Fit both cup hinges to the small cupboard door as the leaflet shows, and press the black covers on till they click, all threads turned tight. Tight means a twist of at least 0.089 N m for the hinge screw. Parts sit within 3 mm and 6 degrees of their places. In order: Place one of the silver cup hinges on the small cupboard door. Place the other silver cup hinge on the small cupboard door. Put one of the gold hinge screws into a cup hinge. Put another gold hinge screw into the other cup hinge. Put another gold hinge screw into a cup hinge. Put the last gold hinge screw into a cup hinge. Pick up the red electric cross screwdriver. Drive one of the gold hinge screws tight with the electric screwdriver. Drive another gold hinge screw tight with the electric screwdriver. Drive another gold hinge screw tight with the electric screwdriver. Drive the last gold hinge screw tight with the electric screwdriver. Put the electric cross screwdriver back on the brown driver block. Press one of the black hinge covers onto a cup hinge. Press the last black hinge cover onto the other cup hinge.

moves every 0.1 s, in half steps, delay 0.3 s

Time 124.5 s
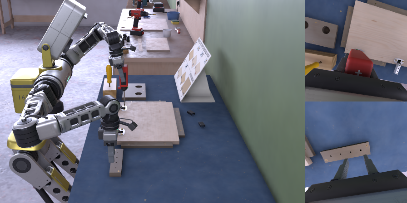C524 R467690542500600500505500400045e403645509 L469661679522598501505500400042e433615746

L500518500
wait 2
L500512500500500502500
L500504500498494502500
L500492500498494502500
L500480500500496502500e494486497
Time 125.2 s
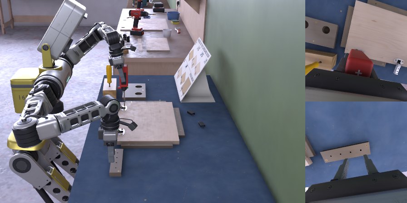C524 R467690542500600500505500400045e403645509 L469661679522598501505500400042e433615746

L498468500500498500500e493482495
L500464500e494484497
L500466500
L500470500
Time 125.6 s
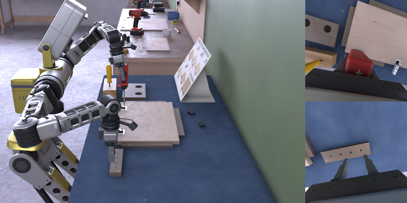C524 R467690542500600500505500400045e403646509 L469658679521598502508500400042e433613745

L500480500
hold
hold
hold
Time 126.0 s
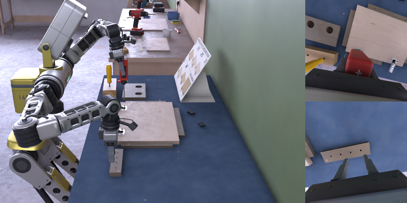C524 R467690542500600500505500400045e403645509 L469651679521598502509500400042e432610744

R500496500 L500496500
R500486500e500486500 L500484500e500482498
R500470500e500468500 L500466500e500466500
R500456500e500456500 L498454500e500456498
R500448500e502456500 L498446500e500452498
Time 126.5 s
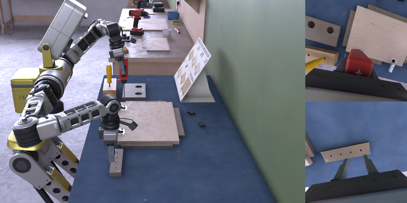C524 R467689542500600500505500400045e403645509 L469651679521598502509500400042e432610744

R500450500e502456500 L500448500e500454498
R500456500e500458500 L500454498e500456498
R500460500e500458500 L500458500e500458498
R500460500e500458500 L500458500e500458500
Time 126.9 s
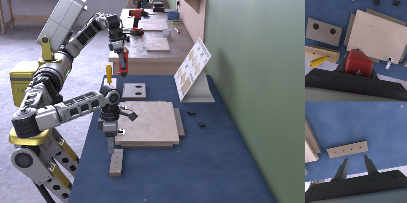C524 R467679542500600499505499400045e404637509 L469640679521598502509500400042e431602744

R500460500e500458500 L500458500e500458500
R500466500e498460500 L500464500e500460500
R500480500e498470500 L500478500e500470502
hold
